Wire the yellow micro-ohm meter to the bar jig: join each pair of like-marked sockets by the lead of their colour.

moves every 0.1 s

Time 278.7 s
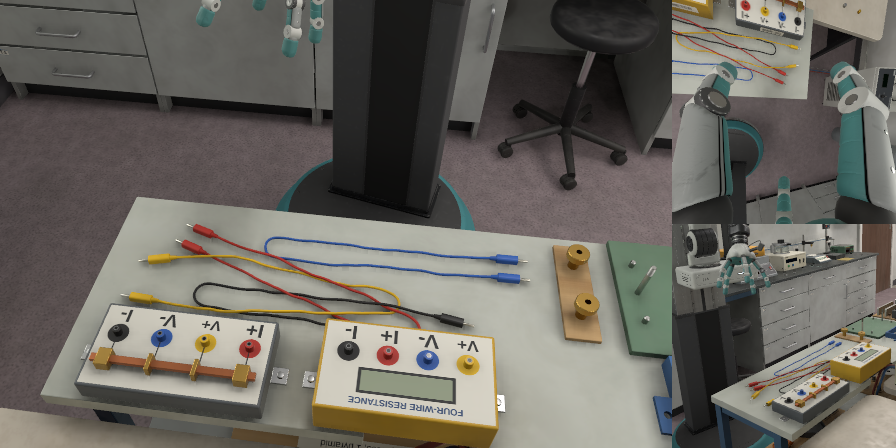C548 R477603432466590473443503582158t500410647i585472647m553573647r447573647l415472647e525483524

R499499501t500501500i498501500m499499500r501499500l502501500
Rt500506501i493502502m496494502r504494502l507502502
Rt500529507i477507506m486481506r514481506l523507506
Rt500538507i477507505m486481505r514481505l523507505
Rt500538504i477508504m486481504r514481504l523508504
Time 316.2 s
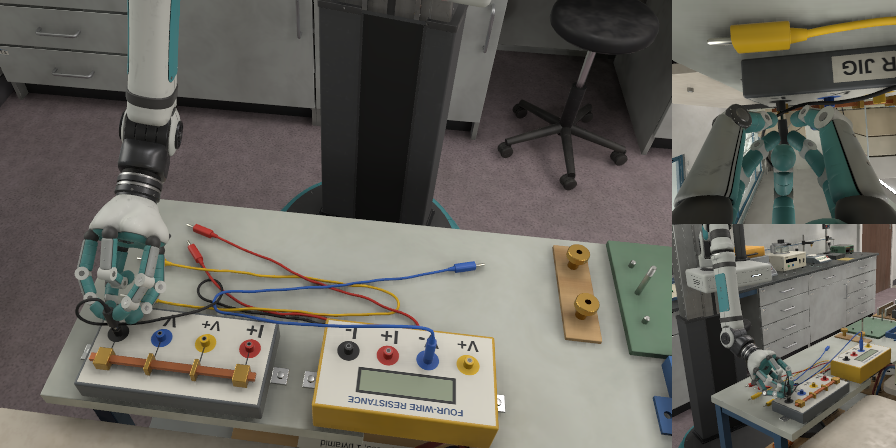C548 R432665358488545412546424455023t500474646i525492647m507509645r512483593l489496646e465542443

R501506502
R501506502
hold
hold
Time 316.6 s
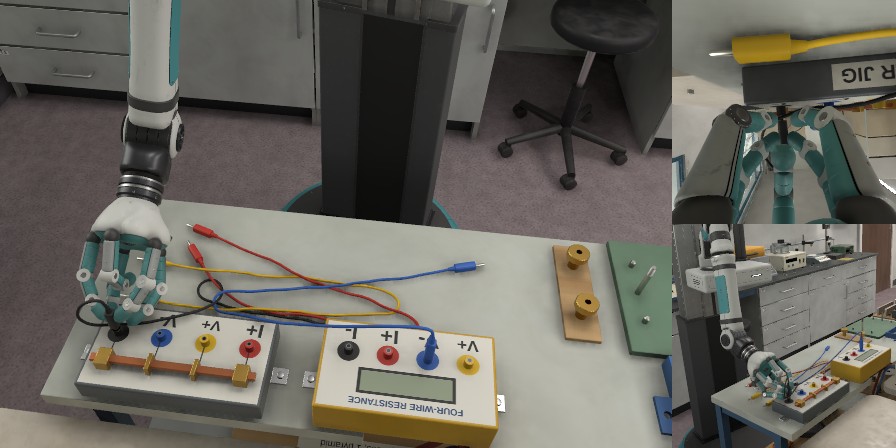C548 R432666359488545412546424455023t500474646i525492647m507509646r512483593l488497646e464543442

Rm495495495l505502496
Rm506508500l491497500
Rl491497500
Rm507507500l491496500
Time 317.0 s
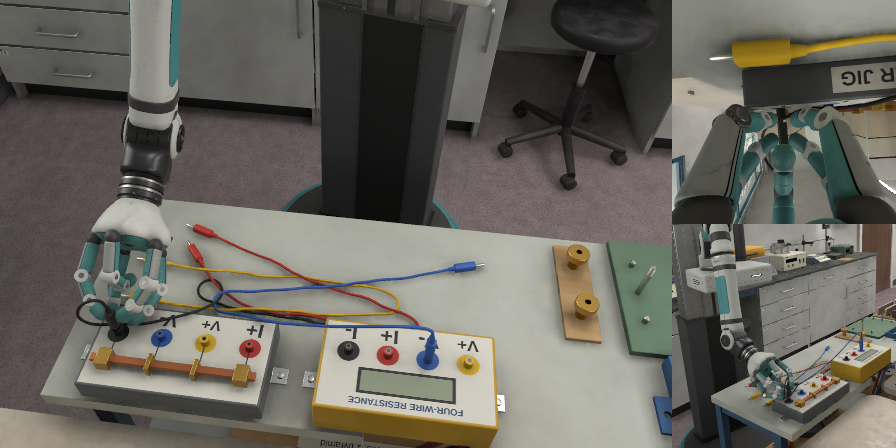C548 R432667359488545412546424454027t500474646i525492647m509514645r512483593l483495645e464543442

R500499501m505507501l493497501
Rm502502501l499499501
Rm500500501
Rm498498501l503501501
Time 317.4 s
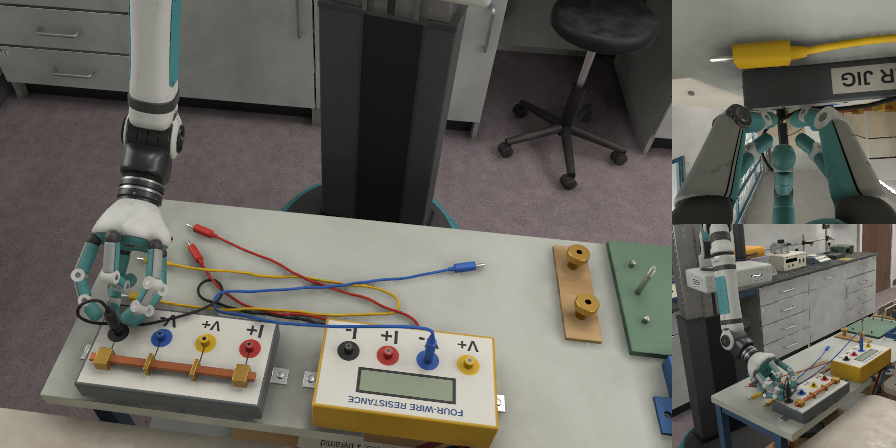C548 R432667359488545412546424454031t500474646i525492647m513518646r512483593l479493646e464543442

hold
hold
hold
R500493500501499502500
R499486499503498503500
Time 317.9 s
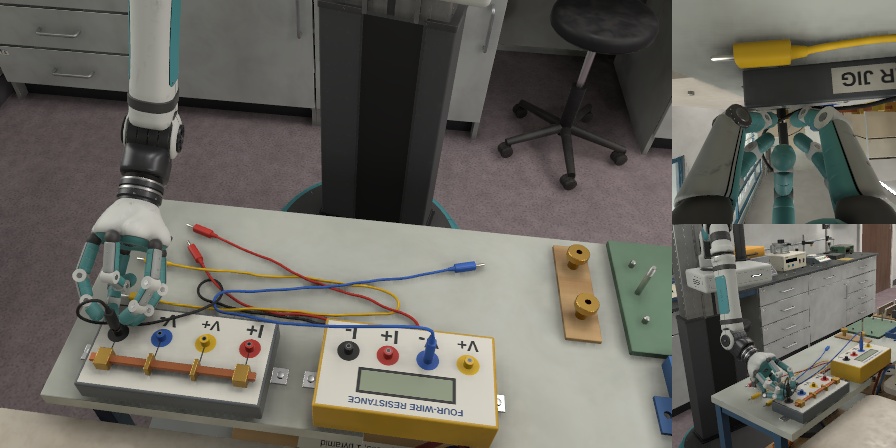C548 R432666359488546412547424454029t500474646i525492647m512517647r512483593l481494647e465543442

R499484498503497503500
R500487499503497503500
hold
R500497500
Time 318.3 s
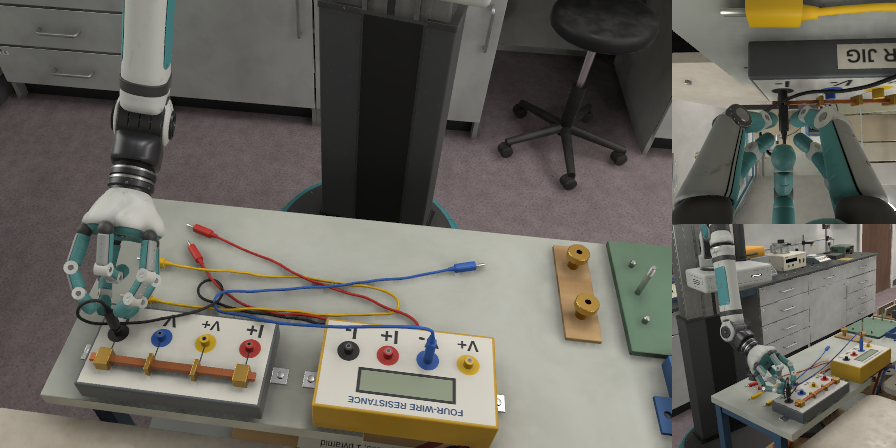C548 R431661358489549414551428453029t500474646i525492647m512517647r512483593l481494647e466537444

hold
hold
Rm494492500l509503500
Rm490485491l517506491
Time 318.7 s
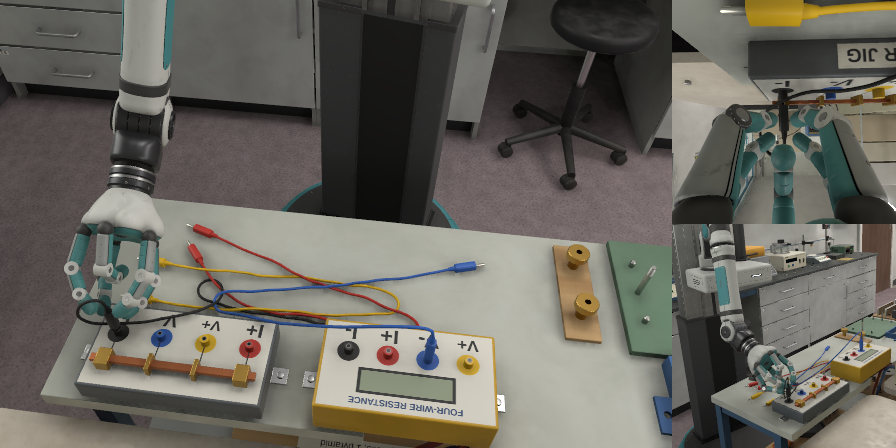C548 R431661358489549413551428453027t500474646i525492647m510514647r512483593l484495647e466537444

Rm489484490l518506490
Rm489484488l519506488
Rm489486487l517506487
Rm488486487l517507487
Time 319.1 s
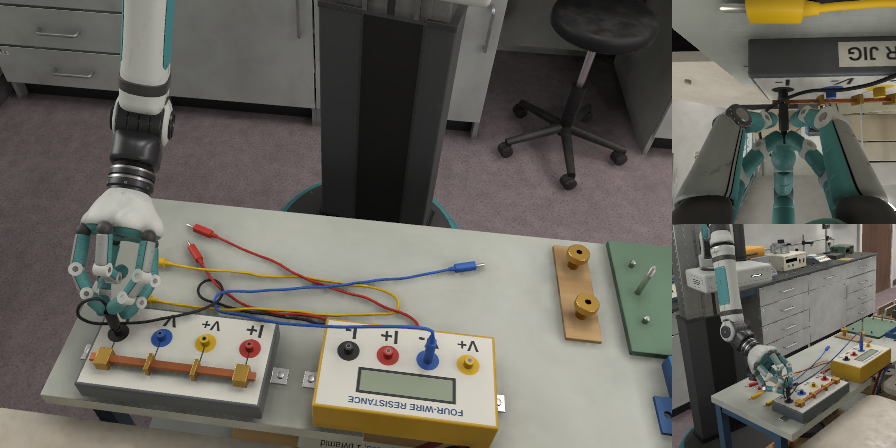C548 R431661357489549413551428453021t500474646i525492647m506506642r512483593l493496643e466537444

hold
Rm487488487
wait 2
R500503502
R500506503
R501510504
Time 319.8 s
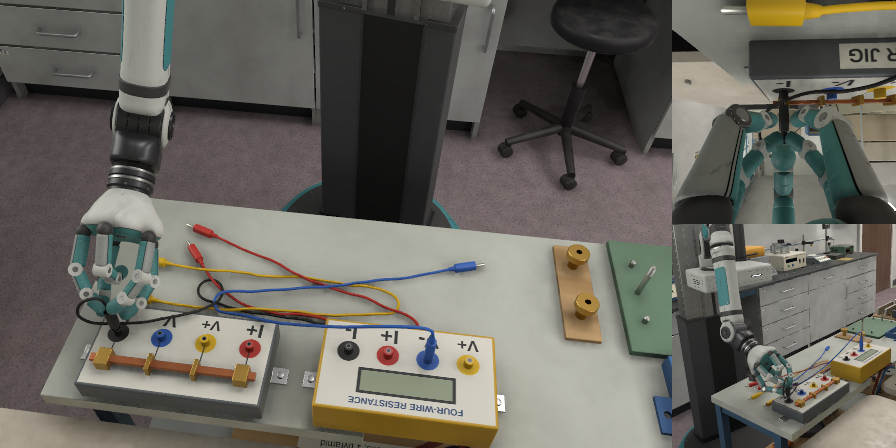C548 R431661358489548413552428453021t500474646i525492647m506507642r512483593l492497642e466538444

R502514504
R502517505
R502518505
R501516504
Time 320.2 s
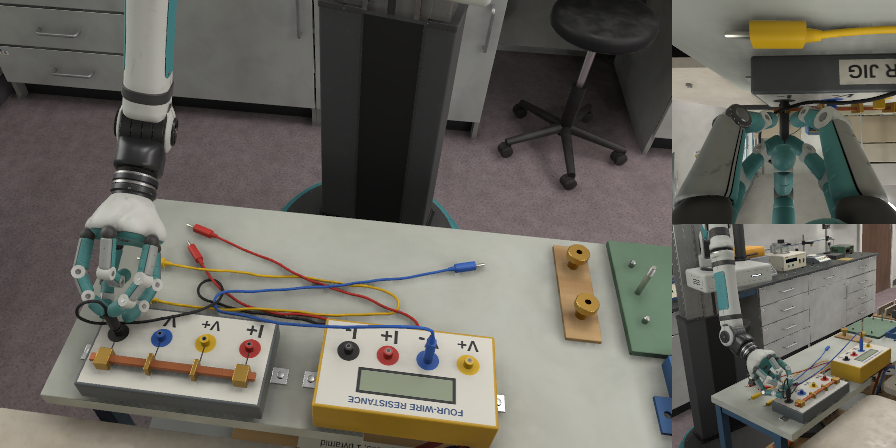C548 R431665359489548413552428454023t500474646i525492647m502511643r512483593l489502643e465541443

hold
R501503501
R501493499
R501489498
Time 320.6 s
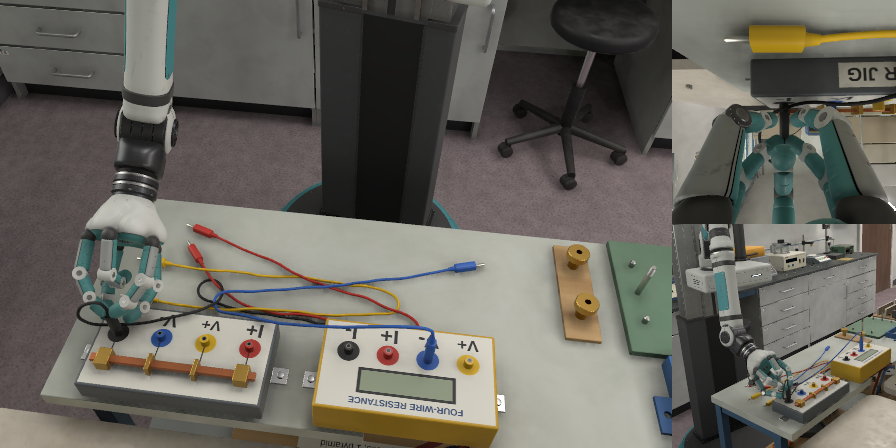C548 R431664358489548413551428453022t500474646i525492647m504509643r512483593l491499643e465541443

R501488499m489486488l517506488
R501491500
hold
hold
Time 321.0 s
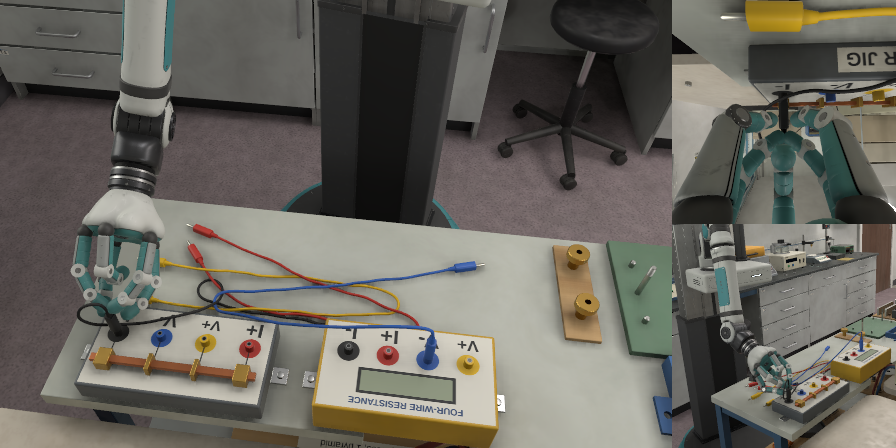C548 R431662358489549414551428453020t500474646i525492647m505504641r512483593l496496641e466538444

R500497501
Rm502504501l496499501
Rm506508501l491497501
hold
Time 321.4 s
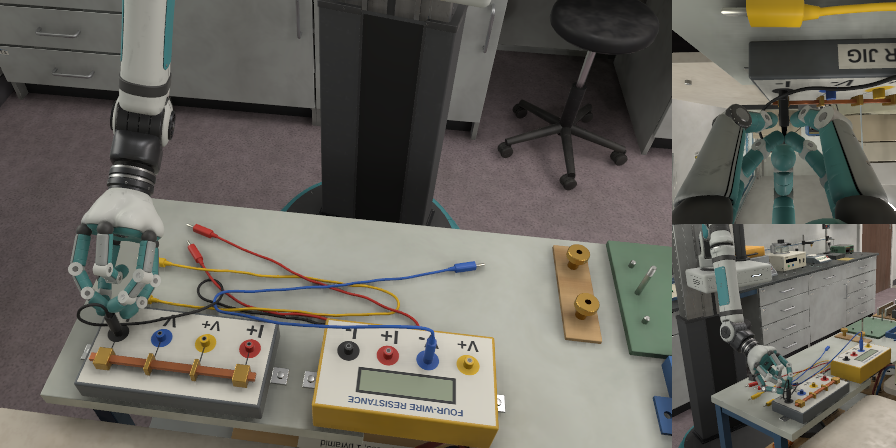C548 R431661358489549413551428453023t500474646i525492647m508507641r512483593l492495641e466538444

Rm506509501l490497501
Rm504507504l491499504
Rm501504504l494500504
Rl497501504
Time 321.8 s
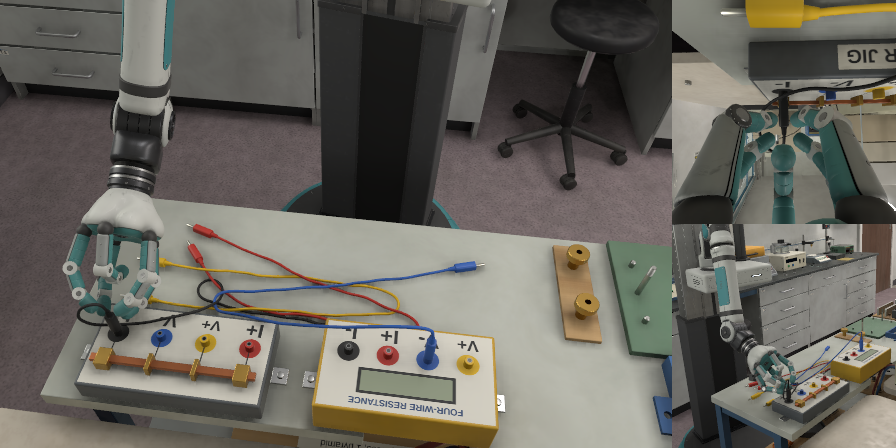C548 R431661358489549413551428453029t500474646i525492647m512515645r512483593l482493646e466538444

Rm499500502l500501502
Rm499499501
Rl501501500
hold
Rm499500500
hold
R501498503
R502491513502503499500
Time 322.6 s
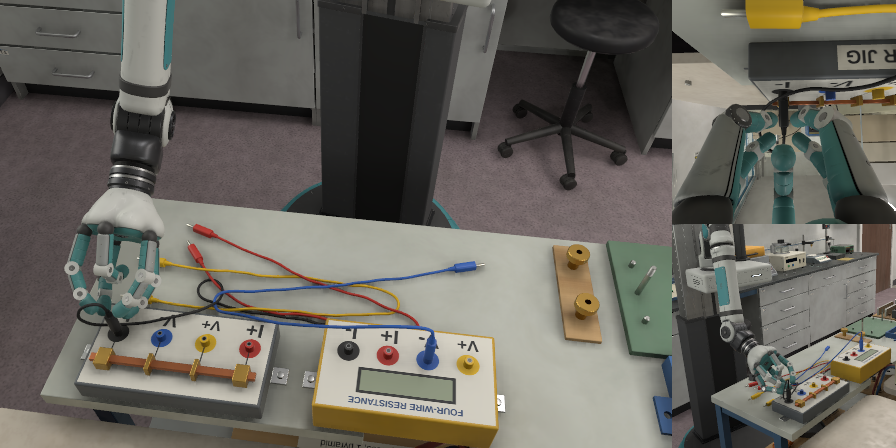C548 R431661358489549414551428453028t500474646i525492647m511515646r512483593l482494647e466537444

R505483523504506496500
R514478529507509494500
R524476528509512492500
R536477519510513491500
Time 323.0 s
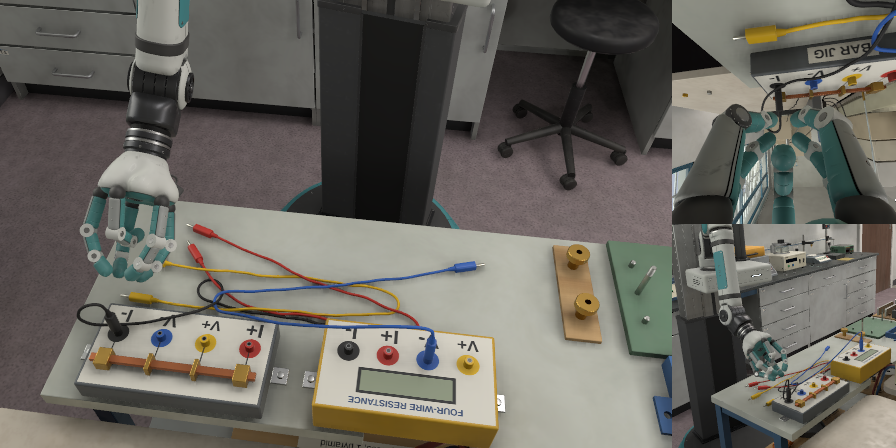C548 R437653369483558420539429441028t500474646i525492647m511515646r512483593l482494647e472523449

R544481510510512489500
R549483505510512489500
R550484504510513489500
R551486504509512488500
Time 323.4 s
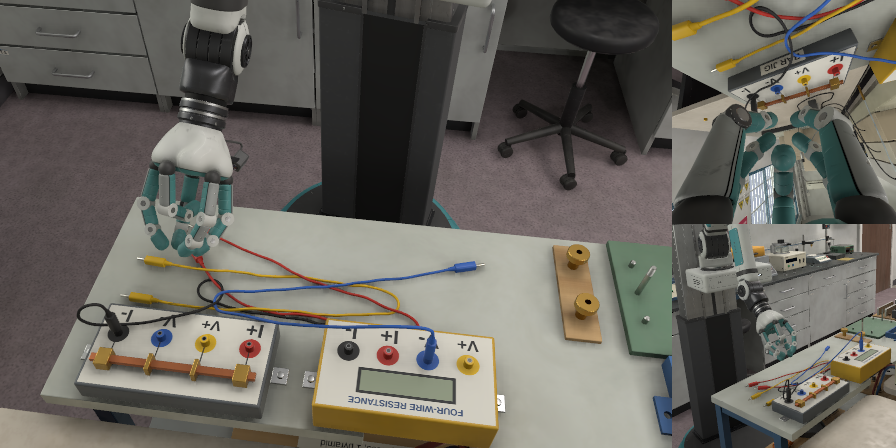C548 R456646372479571433515435426028t500474646i525492647m511515646r512483593l482494647e490508451

R550489504507512487500
R549493503507512487500
R548496503507512487500
R546498503506512486500
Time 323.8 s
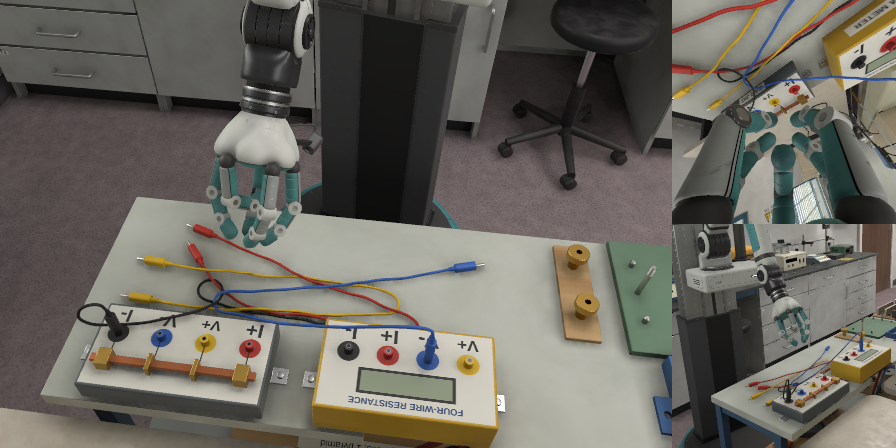C548 R478643374482582445489443419028t500474646i525492647m511515646r512483593l482494647e503502453

R542499504507512486500
R534499503509510487500
R527498501511508488500
R527499501510508487500
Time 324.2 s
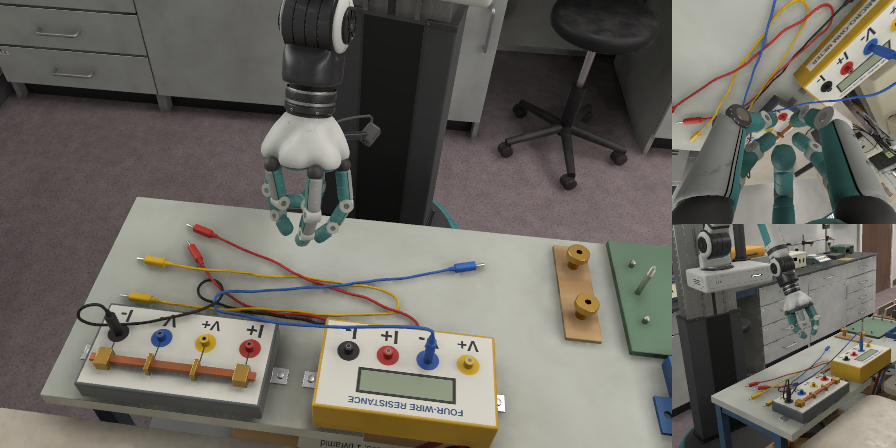C548 R493644375491590458466458416028t500474646i525492647m511515646r512483593l482494647e509500453

R532500502509509487500
R535502502508510487500
R535503502507511487500
R534505503507511486500
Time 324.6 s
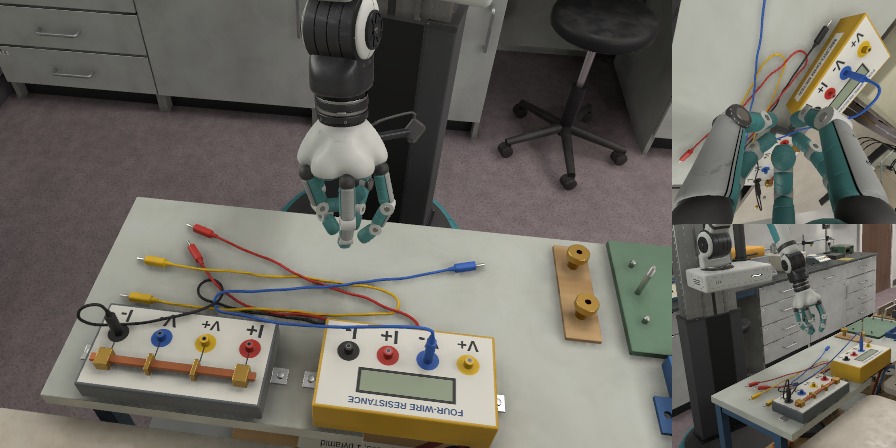C548 R508645376503595470447476418028t500474646i525492647m511515646r512483593l482494647e513501452

R533507503507511486500
R532508503508511486500
R532508503508511486500
R530508503508510487500
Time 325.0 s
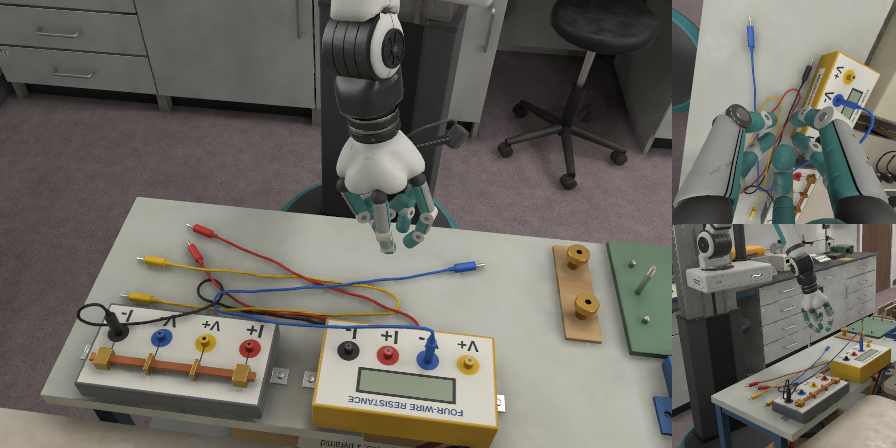C548 R523649377519596479431497427028t500474646i525492647m511515646r512483593l482494647e516504447

R528509503509510487500
R526511503509510487500
R522513502509511487500
R517516502509511487500
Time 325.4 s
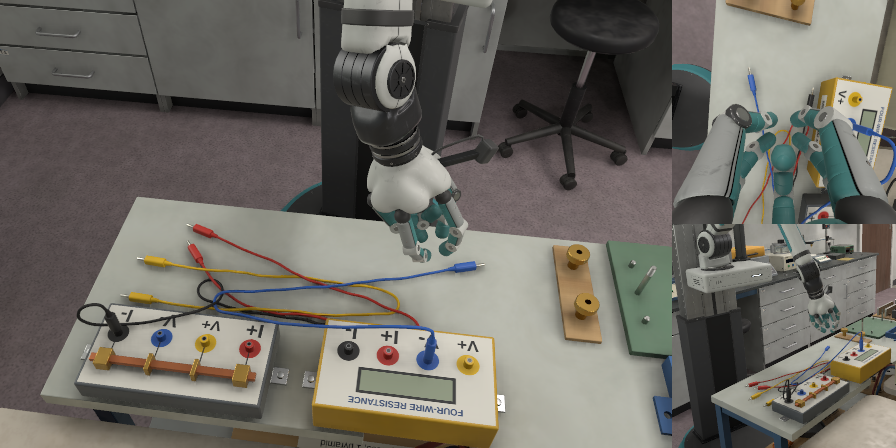C548 R535654378534593488423520440028t500474646i525492647m511515646r512483593l482494647e517510441

R513520502509510488500
R507522502509509489500
R501523501508509491500
R499519501506507494500
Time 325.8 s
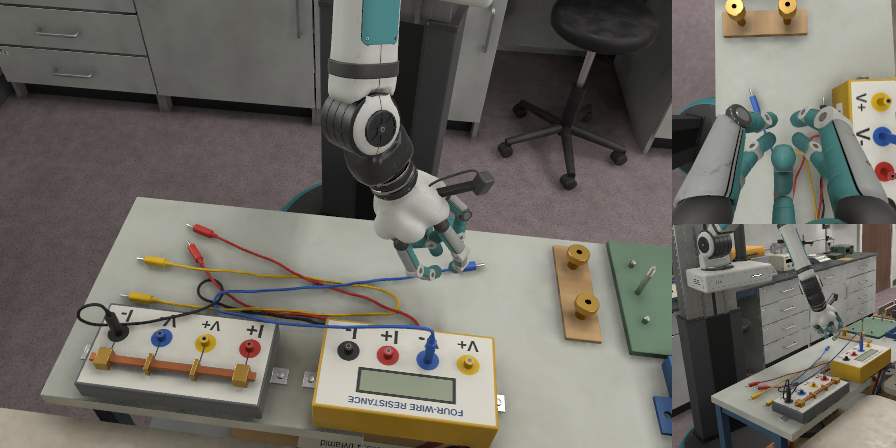C548 R539663378547588494420540456028t500474646i525492647m511515646r512483593l482494647e514520433

R499513501504505496500
R499506501
R499501501500501499500
hold
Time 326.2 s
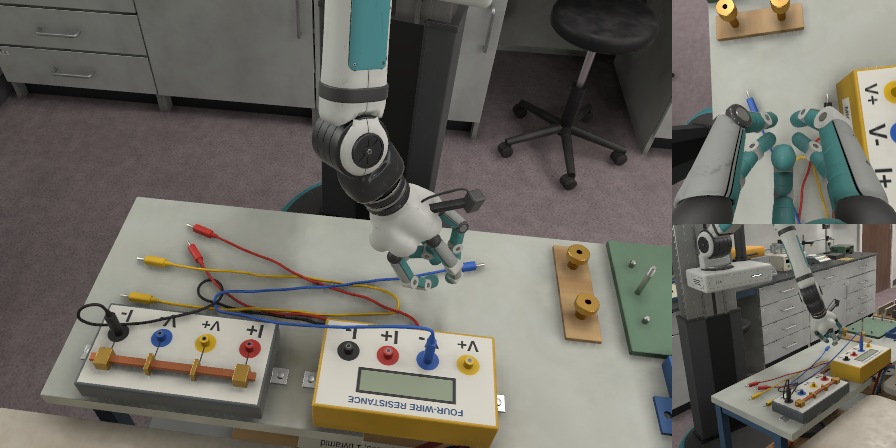C548 R539667378550587495419544461028t500474646i525492647m511515646r512483593l482494647e512524431

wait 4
R499499502
hold
hold
hold
Rm506508499
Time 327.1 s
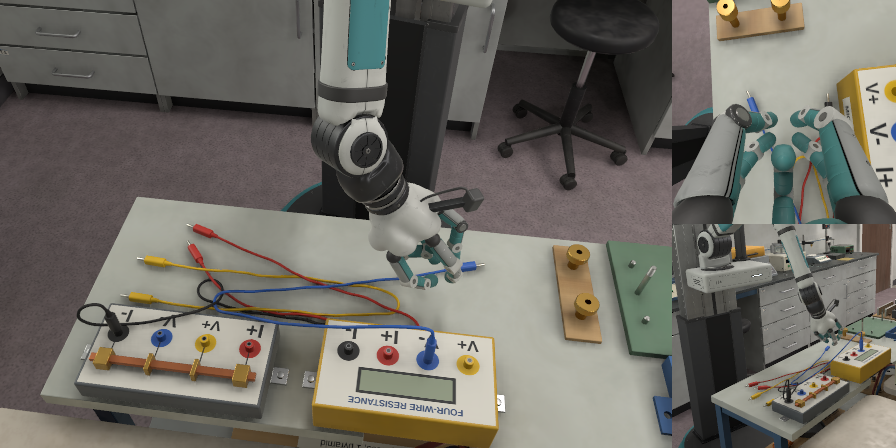C548 R539667378550587495419544461028t500474646i525492647m511515646r512483593l482494647e512524431

Rm508510502
Rm513518506
Rm513518505
Rm514519504
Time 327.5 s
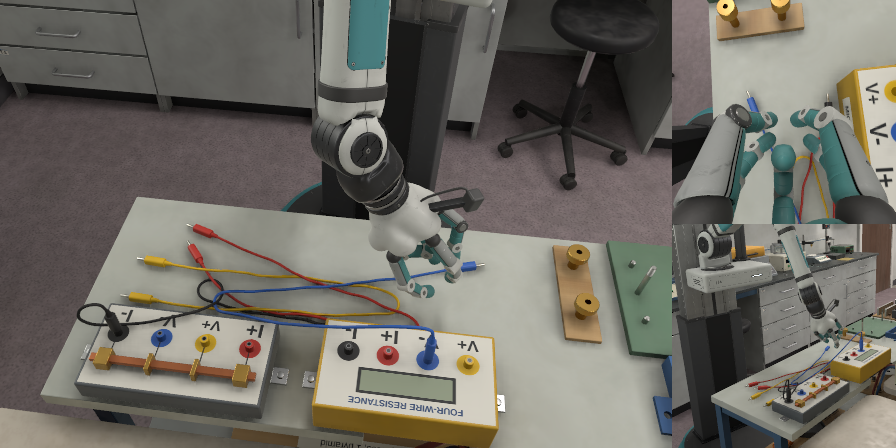C548 R539667378550587495419544461041t500474646i525492647m522531651r512483593l482494647e512524431

Rm513518501
Rm513517500
Rm511516498
Rm510514497
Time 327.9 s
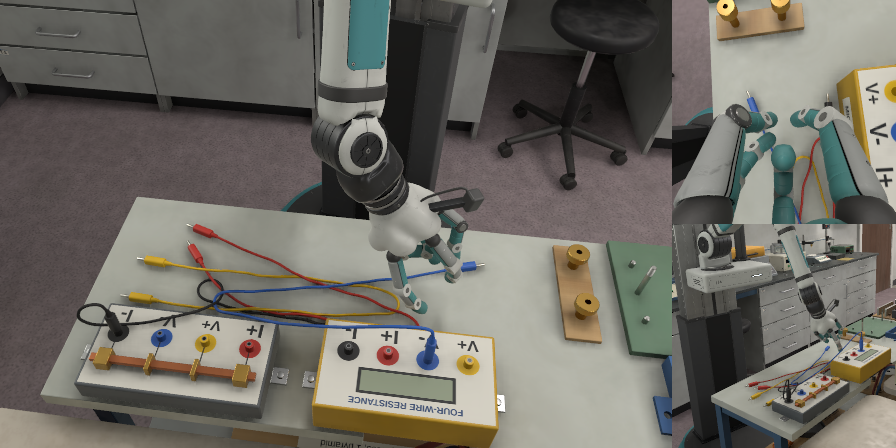C548 R539667378550587495419544461057t500474646i525492647m537551652r512483593l482494647e512524431

Rm510513496
Rm508511496
Rm506508497
R501499501
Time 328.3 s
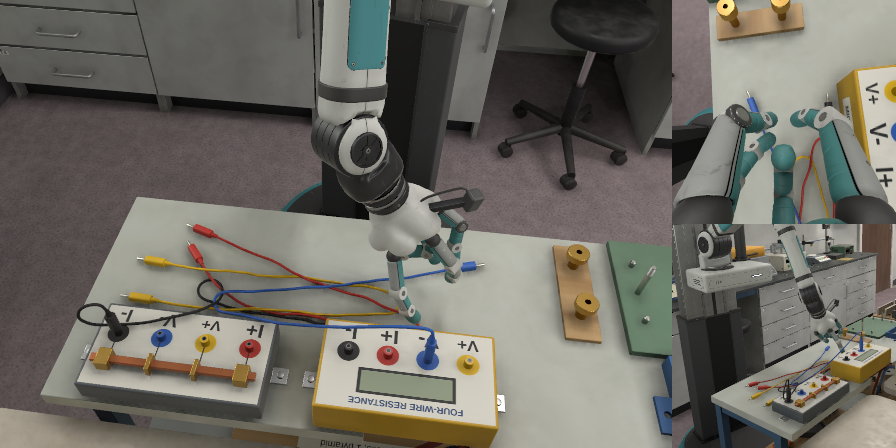C548 R539667378550587495419544461069t500474646i525492647m547564648r512483593l482494647e512524431

R509500498
R518501496
R525503494
R526505492
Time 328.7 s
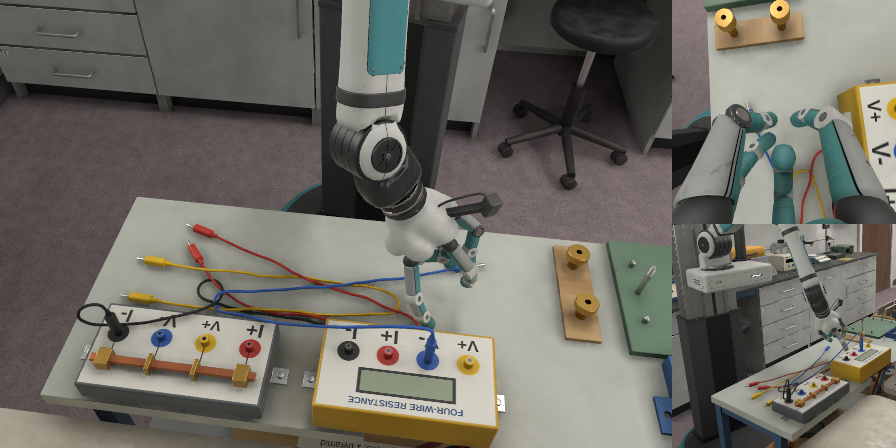C548 R546668376550587495419544461070t500474646i525492647m548566647r512483593l482494647e517525430

R517511493
R507516496
R501516498
R499512501
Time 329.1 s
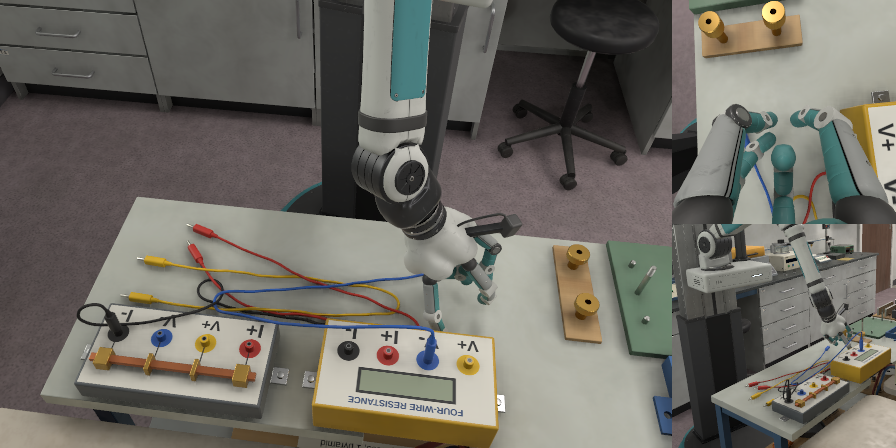C548 R550674374550587495419544461070t500474646i525492647m548566647r512483593l482494647e519531427

R500506506
R502502513m500502499
R504499517
R503498519m499500500
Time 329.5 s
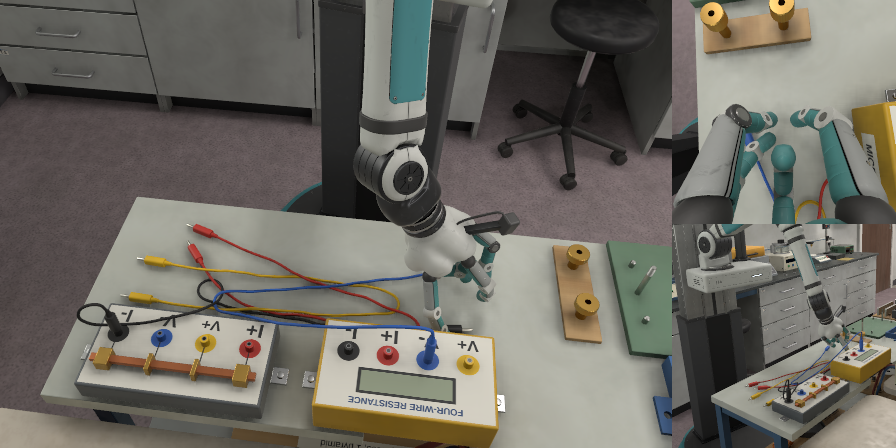C548 R551676378550587495419544461071t500474646i525492647m548567646r512483593l482494647e520530427

R503499519
R503499518m500499500
R503499517
R502498515
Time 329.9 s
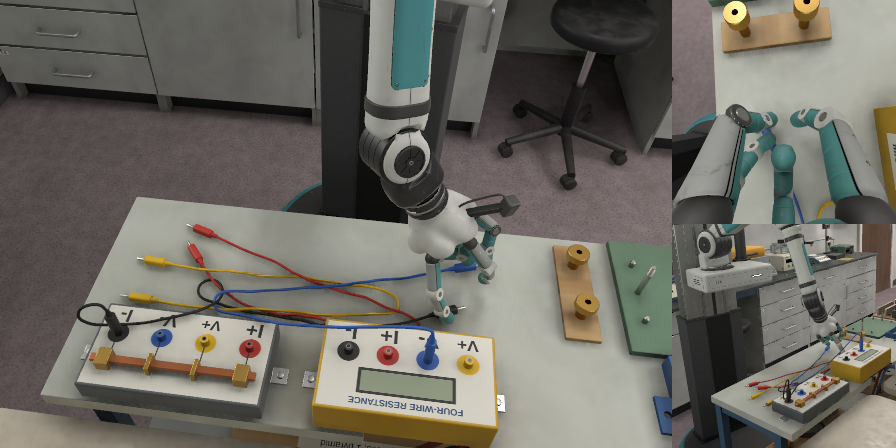C548 R553676385550587495419544461070t500474646i525492647m548566646r512483593l482494647e521528428

R501491508
R499484500
R493485491498500500500
R488490483497500501500
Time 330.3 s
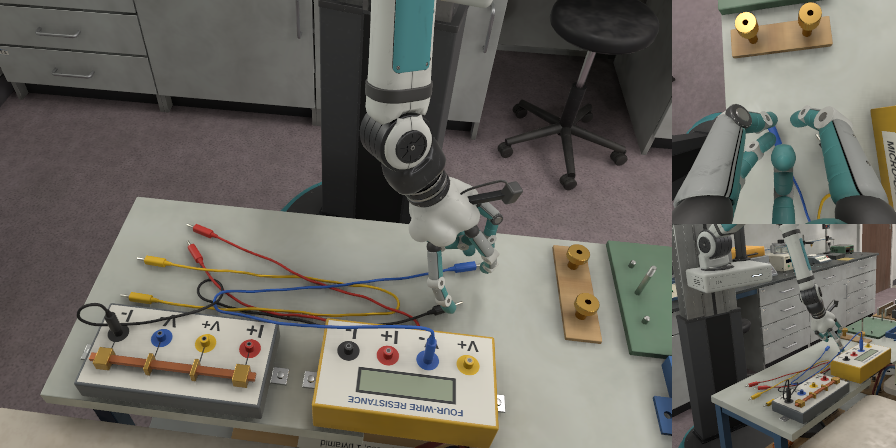C548 R552671385550587494419544460070t500474646i525492647m548566646r512483593l482494647e521524430

R486495481497500501500
R487499482497500500500
R490500486497500500500
R492500490497500501500
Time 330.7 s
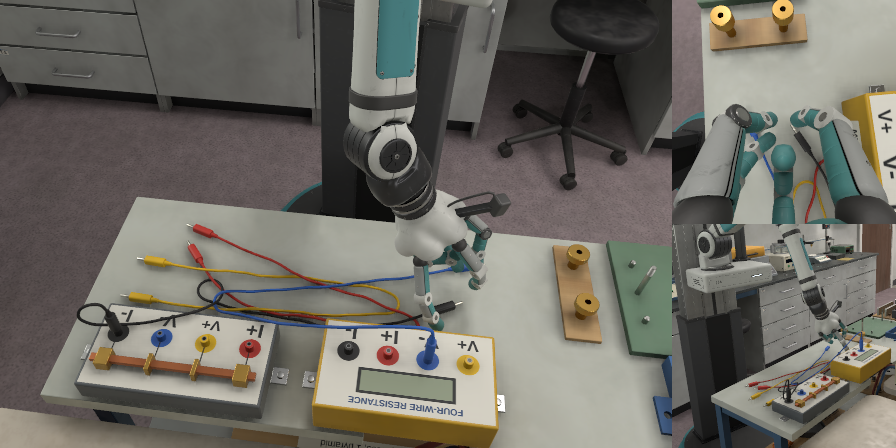C548 R547671377549587490419541459070t500474646i525492647m548566646r512483593l482494647e518525430

R496499496
R498499499
hold
hold
